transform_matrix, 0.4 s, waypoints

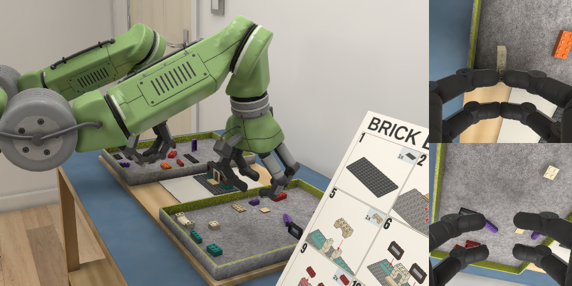R 523 -230 101, 22 10 -97, -43 90 0, 24, tips 18 -20 130, 18 20 130, -18 20 131, -18 -20 131. L 426 81 61, 0 0 -100, 98 20 0, 2, tips 18 9 131, 18 -9 131, -18 -6 130, -18 6 130. Base. Camera 113 -865 425, 43 85 -31, 89 -45 1
right matrix: -0.877 -0.426 0.222 0.523 -0.413 0.905 0.105 -0.230 -0.246 0.000 -0.969 0.101; gripper: 0.024; thumb: 0.018 -0.020 0.130; index: 0.018 0.020 0.130; middle: -0.018 0.020 0.131; ring: -0.018 -0.020 0.131
left matrix: -0.200 0.980 -0.003 0.426 0.980 0.200 0.003 0.081 0.004 -0.003 -1.000 0.061; gripper: 0.002; thumb: 0.018 0.009 0.131; index: 0.018 -0.009 0.131; middle: -0.018 -0.006 0.130; ring: -0.018 0.006 0.130
base: 0.000 0.000 0.000

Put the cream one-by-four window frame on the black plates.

right matrix: -0.877 -0.426 0.222 0.524 -0.413 0.905 0.105 -0.230 -0.246 0.000 -0.969 0.101; middle: -0.018 0.019 0.130; ring: -0.018 -0.020 0.130
left matrix: -0.073 0.997 0.034 0.514 0.997 0.073 0.004 0.014 0.002 0.035 -0.999 0.082; gripper: 0.000; thumb: 0.018 0.004 0.127; index: 0.018 0.000 0.126; middle: -0.018 0.000 0.126; ring: -0.018 0.000 0.126
